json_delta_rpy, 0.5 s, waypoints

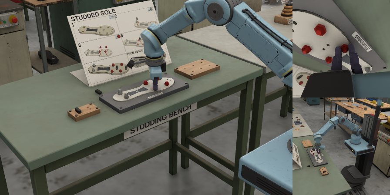R 666 147 918, 0 0 -100, -83 56 0, 15. Base. Camera -480 1065 1608, 71 -54 -45, -62 -79 -3

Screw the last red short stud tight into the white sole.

{"arm": {"position": {"x": -0.1, "y": 0.1, "z": 0.0}, "grip": 0.43}, "base": {"forward": 0.0, "left": 0.1, "turn_left": 0.0}}
